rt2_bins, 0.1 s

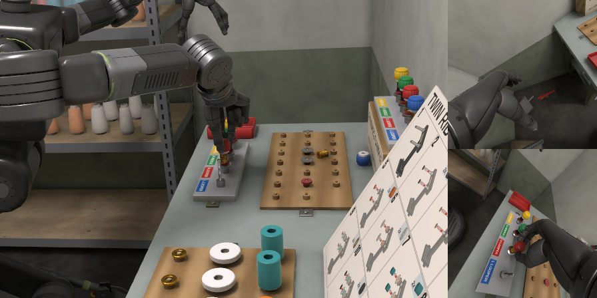R 454 -260 81, 1 3 -100, 37 93 3, 23, tips 14 28 124, 24 66 125, 5 66 126, -10 42 56, -22 42 51. L 468 252 196, 0 0 -100, -100 0 0, 96, tips 15 12 123, 21 -106 124, 4 -106 125, -13 -107 122, -28 -104 102. Base. Camera 363 -1309 508, 8 92 -39, 99 -12 -7

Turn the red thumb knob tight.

0 128 127 128 128 128 145 187 128 126 128 128 128 128 128 128 128 128 128 128 128 128 128 128 128 128 128 128 128 0 128 128 128 128 128 128 128 128 128 128 128 128 128 128 128 128 128 128
